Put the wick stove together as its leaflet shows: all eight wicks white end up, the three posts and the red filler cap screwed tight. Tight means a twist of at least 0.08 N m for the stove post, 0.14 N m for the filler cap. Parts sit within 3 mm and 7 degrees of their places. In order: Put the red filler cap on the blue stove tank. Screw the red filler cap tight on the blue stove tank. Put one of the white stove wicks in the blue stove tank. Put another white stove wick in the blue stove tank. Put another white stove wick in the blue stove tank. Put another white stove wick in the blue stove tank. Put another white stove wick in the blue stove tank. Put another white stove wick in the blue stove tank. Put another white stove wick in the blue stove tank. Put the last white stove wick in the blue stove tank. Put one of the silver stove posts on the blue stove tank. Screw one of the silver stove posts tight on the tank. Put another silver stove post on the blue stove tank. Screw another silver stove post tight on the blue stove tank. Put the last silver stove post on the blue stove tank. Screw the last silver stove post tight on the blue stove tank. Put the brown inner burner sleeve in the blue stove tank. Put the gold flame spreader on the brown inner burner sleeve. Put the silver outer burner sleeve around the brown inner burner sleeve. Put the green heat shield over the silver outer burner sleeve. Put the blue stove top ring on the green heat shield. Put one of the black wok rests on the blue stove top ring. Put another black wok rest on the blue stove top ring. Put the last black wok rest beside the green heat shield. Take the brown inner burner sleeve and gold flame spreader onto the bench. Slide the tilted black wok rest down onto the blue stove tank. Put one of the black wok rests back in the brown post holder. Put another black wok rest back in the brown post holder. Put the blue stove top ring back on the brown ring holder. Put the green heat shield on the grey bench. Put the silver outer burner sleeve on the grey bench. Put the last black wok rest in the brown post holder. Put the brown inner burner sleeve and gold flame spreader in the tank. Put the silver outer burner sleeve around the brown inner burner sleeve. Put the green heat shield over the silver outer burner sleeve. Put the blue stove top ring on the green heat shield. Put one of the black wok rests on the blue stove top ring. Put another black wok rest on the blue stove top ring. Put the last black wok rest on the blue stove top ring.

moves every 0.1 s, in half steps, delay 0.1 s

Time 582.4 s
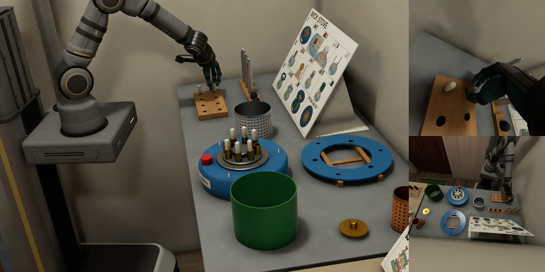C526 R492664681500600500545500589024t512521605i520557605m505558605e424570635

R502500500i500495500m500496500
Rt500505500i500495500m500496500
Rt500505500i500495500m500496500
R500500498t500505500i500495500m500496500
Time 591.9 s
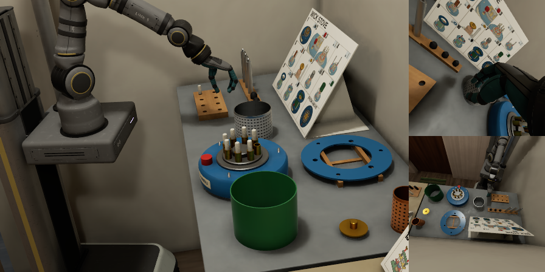C526 R500644625501600500600499498022t513521605i520557605m505557605e405560625

R462512628500494502500
R457510626
R455510623502494502500
R450512620502496500500
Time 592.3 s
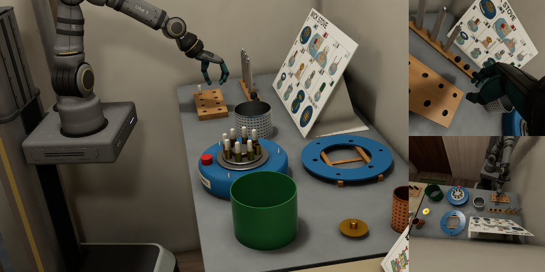C526 R494647647500600499600500501022t513521604i520557605m505557605e401560630

R451510613502496500500
R452510607500496500500
R459510592
R464512576500496500500
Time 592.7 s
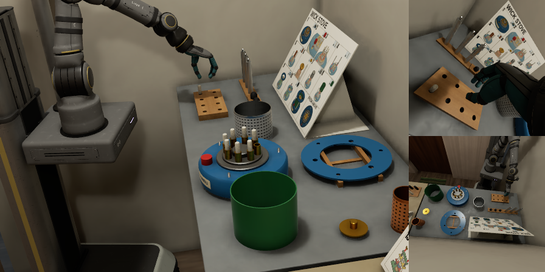C526 R485649668501600500600499503022t513521605i520557605m505557605e397561637

R475516552
R486518531
R494516513
R499510504
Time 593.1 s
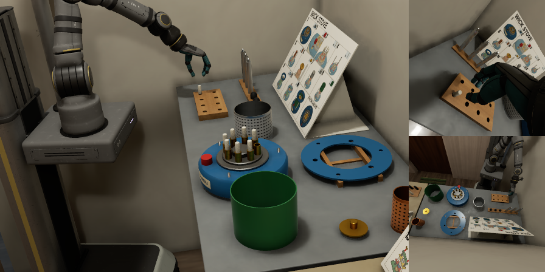C526 R480651679501600499600499505022t513521605i520557605m505557605e395563643

R500504500
hold
hold
R500510500
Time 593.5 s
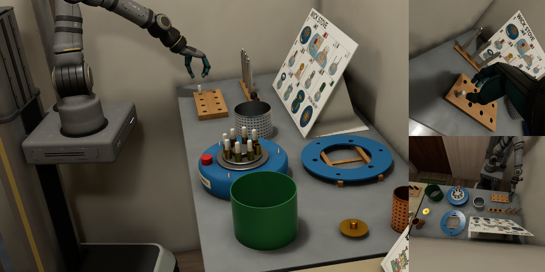C526 R479653680501600500600499505022t513521605i520557605m505557605e395564645

R500520500
R498534500502500502500
R498540500
R500542500
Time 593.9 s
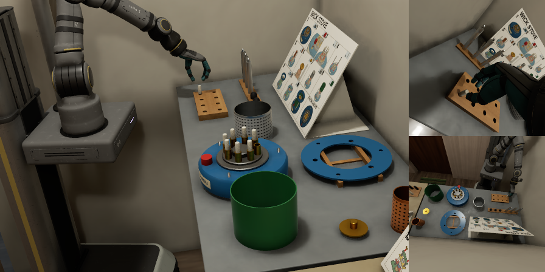C526 R479657680500600500600500505022t513521605i520557605m505557605e395565647

R500538500t500504500i500498500m500498500
R502530498t500506500i500495500m500496500
R500522498
R502512498t500505500i500495500m500496500
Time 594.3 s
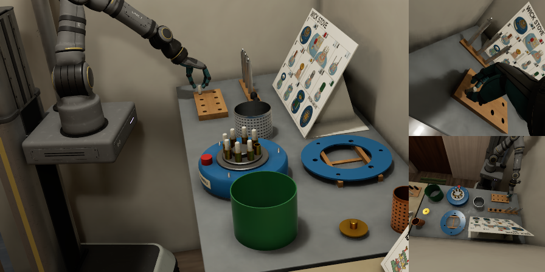C526 R479663681500600500600500505016t513525605i520554605m505554605e397567651

Rt500505500i500495500m500496500
R502500498i500495500m500496500
Rt500505500i500495500m500496500
Rt500500499i500495500m500501500
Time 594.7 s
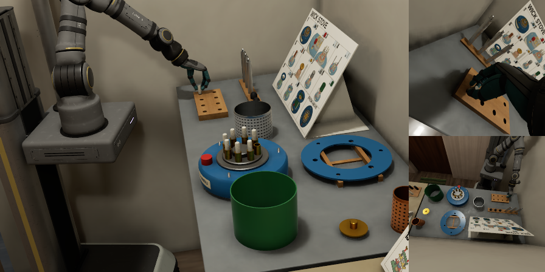C526 R479664681500600501600500505007t513529605i520548605m505550605e397568653

Ri500495500m500501500
Rt500504499i499499499m500498499
Rt500508498i499498498m500495498
Rt501512497i499498498m500493498
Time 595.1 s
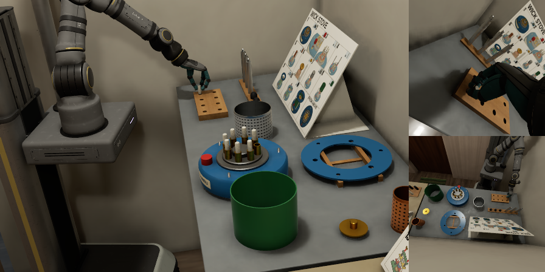C526 R479664681500600501600500505004t513530604i520544605m505551605e397568652

R500496498t500508498m500495499
R500484498i499499500m500495498
R502468498
R502448498
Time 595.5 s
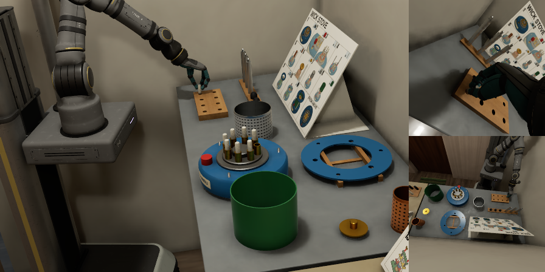C526 R479663681500600501600500505002t513532604i520544604m506551606e397567652

R503436493
R509442474500502502500
R519456451500506500500
R530470423500508500500
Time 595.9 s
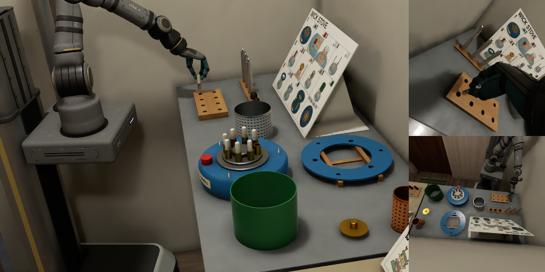C526 R480653678500600501600500504002t513532604i519544605m506551606e396564645

R535476406500510500500
R541478386500512500500
R546476371500514500500t500508497m499494497
R552474358498516500500t500509497i500498499m499493497
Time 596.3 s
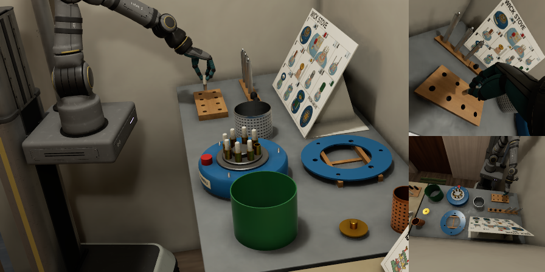C526 R486649662500600501600500498002t513532604i519544605m506551606e397561636

R552474349498516500500t500510496
R552472347500518500500
R551472345500518500500
R551470345500518500500t499509497m500492497
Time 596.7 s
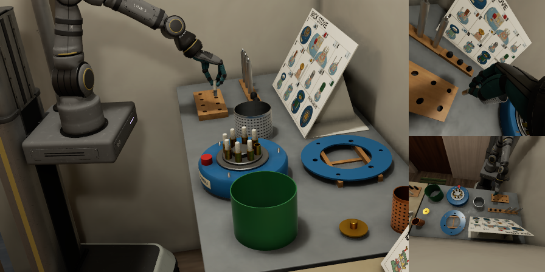C526 R495644636500600501599500488001t513533604i520543604m505551605e400560627

R549472346498516500500
R547472344498516500500
R547472342500516500500
R544472341500518500500
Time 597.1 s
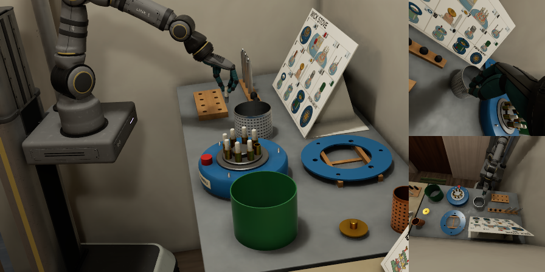C526 R504639609499600501597501478001t513533604i520543604m505551606e406561626

R542472341500518498500
R540472341498518498500
R539472344498518498500
R538474348500516500500i500499500e578544460
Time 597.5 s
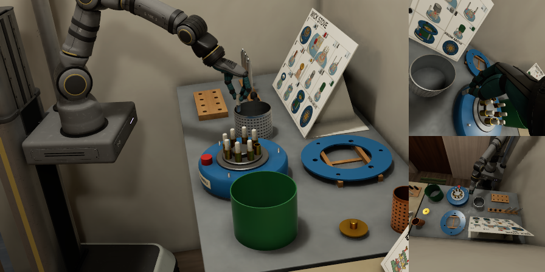C526 R511634581500600501595501467001t513533604i520543604m505551606e418565623

R533478355500516500500
R528490372500514498500
R523502388498514498500
R517520411500510498500
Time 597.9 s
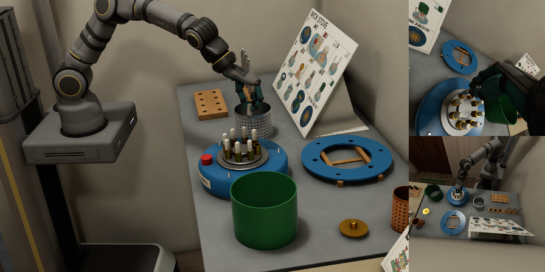C526 R517631556499600501591501459001t513533604i520543605m505551606e431573615

R513534432500508498500
R508538460
R504534479
R500522492
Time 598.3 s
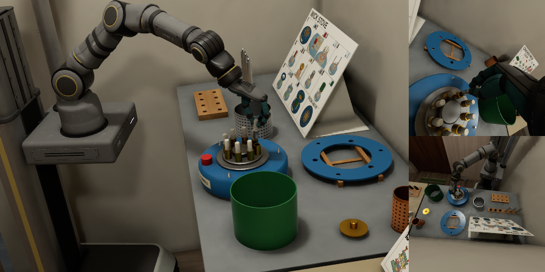C526 R519636545500600501589501455001t513533604i520543605m505551606e437580607

R499514496
hold
R502502500
Rt498509497i499500500m500491496
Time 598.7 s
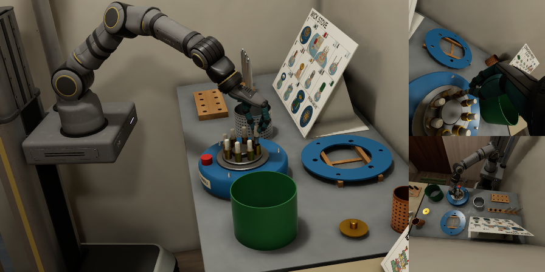C526 R519639544500600501589500455001t513533604i520543605m505551606e438581606

hold
hold
R500498502
R500496502
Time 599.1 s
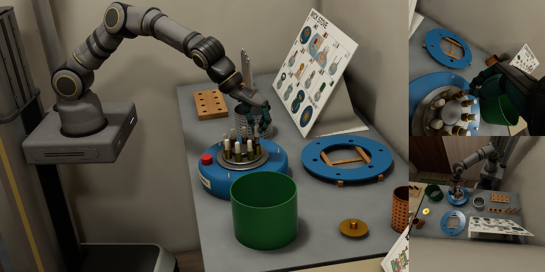C526 R520639544500600501589500455002t512533604i519544605m506551606e438581606

R500500502
R500506500
R500514500
R500514500
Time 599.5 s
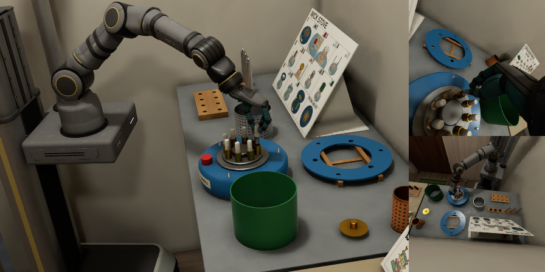C526 R520639545500600501589500455002t512533604i519544605m506551606e438581606

R500514500
R500510500
hold
hold
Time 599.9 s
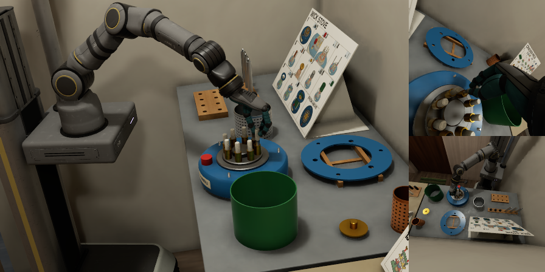C526 R520642545500600501589500455002t512533604i519544605m506551606e438581606

hold
R500506500
R500512500
R500518498
R500518498t499507498m499493497
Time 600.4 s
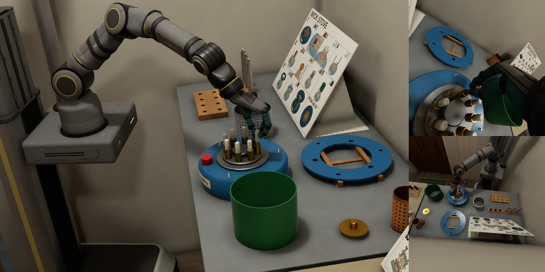C526 R520643545500600501589500455002t512533604i519544605m506551606e439581606

R500518500t500503499m500498499
R500516500t500499500i500501500m500501500
R500510498t500499500i500502500m500502500
Rt500498500i500503500m500502500
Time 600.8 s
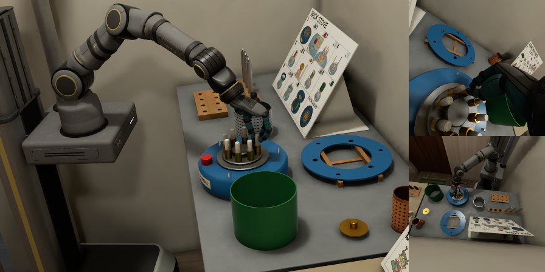C526 R520646545500600501589500455004t512531605i519544604m506552606e439582606

R500502498t500498500i500504501m500503500
Rt500494500i500509501m500505500
Rt500493500i501510501m500503500
Rt500495500i501507500m500501500
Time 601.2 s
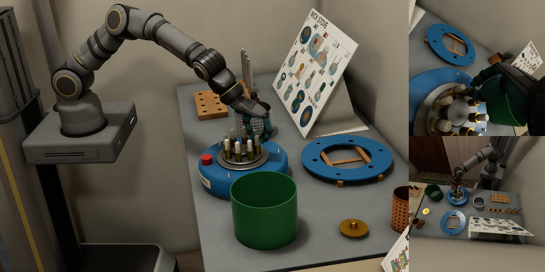C526 R520646545500600501589500455013t512527605i519550605m506556606e439582606

hold
hold
hold
R500480500
R500464502t500498500i500502500m500502500
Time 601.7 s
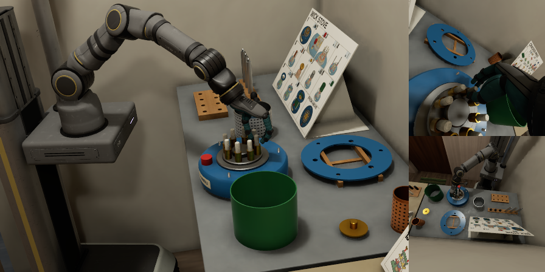C526 R520646545500600501589500455019t512523605i520555605m506556606e439582606

R498452513t500495500i500506500m500505500
R495458527500496500500i500505500
R491472551500492500500
R487486572500490502500
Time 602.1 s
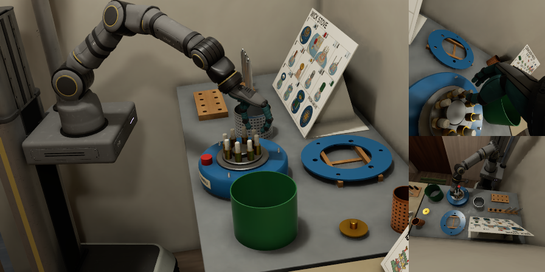C526 R519639548500600501590500456028t512519605i520560605m506560606e437580607

R484496597500486502500e466460554
R482500616500484502500
R477502635500480500500
R476504649500478500500
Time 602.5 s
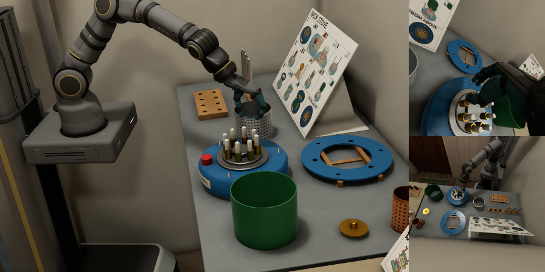C526 R516638565500600500593500463029t512519605i520560605m506561606e431573616

R474504660500476500500
R472506662500476502500
R472506662500476502500
R472506662500476502500
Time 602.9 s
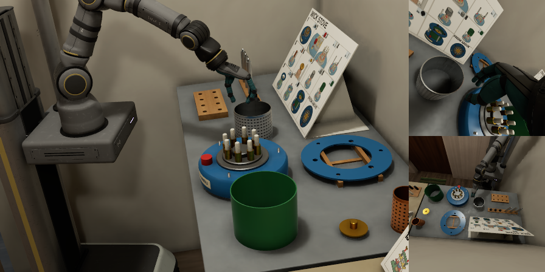C526 R512639593500600500597500477029t512519605i520560605m506561606e419565624

R475504664500476502500
R473504664500476502500
R473504664502476502500
R472506660502476500500e471498530
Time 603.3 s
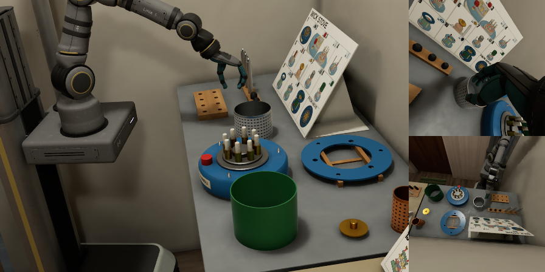C526 R507640622500600499600500491029t512519605i520560605m506561606e410562628

R474504652502478500500
R476504641500478500500
R479502624500482502500
R482502607500484502500
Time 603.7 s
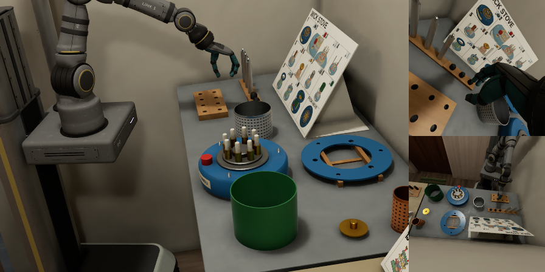C526 R502641649500600500600500505029t512519605i520560605m506561606e406562634

R486502586500488500500
R489502567502490500500
R494502540
R497500517
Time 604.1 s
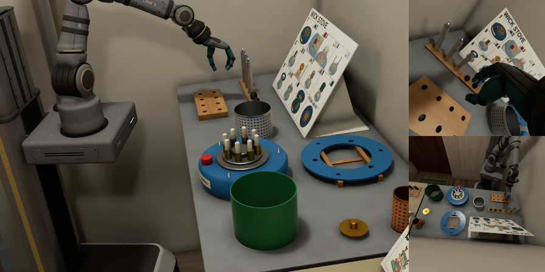C526 R500642664500600500599500512029t512519605i520560605m506561606e405563639

hold
hold
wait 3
R501498496
hold
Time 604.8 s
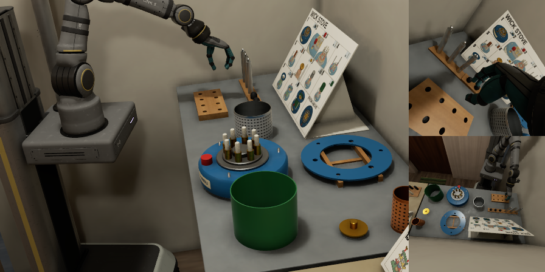C526 R500642665500600500599500513029t512519605i520560605m506561606e405563639

hold
hold
hold
B506495500
B516487500
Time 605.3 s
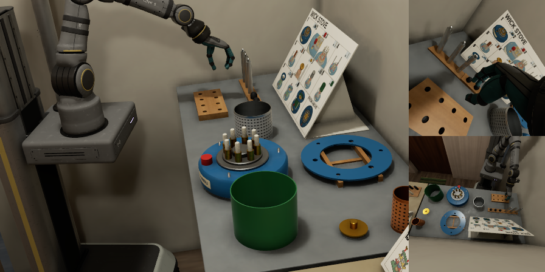C526 R500641665500600500599500513029t512519605i520560605m506561606e405563639

B527477500
B537469500
B544463499
B548459499
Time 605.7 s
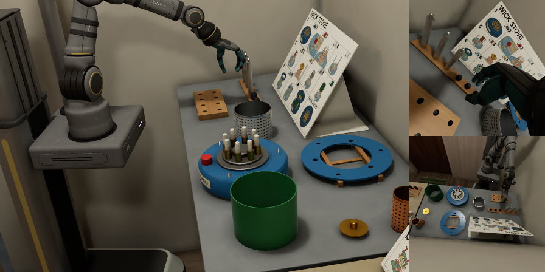C526 R510641654500600500599500513029t512519605i520560605m506561606e413563630

B549458500
B547460500
B541465500
B533473499
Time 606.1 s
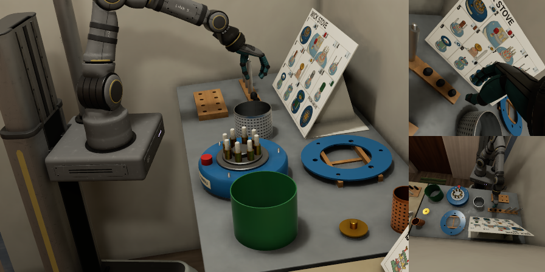C526 R527642635499600500599501513029t512519605i520560605m506561606e431563611

B522482500
B511491500
hold
hold
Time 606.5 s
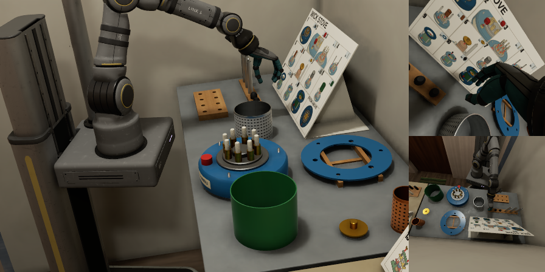C526 R534642627499600500599501513029t512519605i520560605m506561606e439563602

R500500500
hold
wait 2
R497496515500498500500
R493494536500494500500
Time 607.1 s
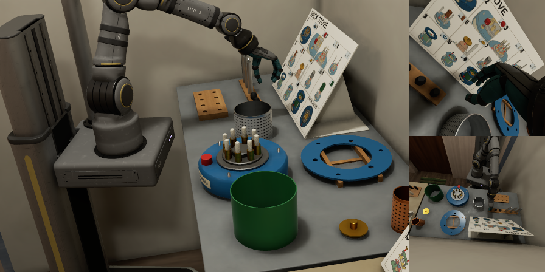C526 R534642628500600500599500513029t512519605i520560605m506561606e439563602

R489490559500490500500
R486486576500488500500
R482484595500486500500
R479480610500484500500
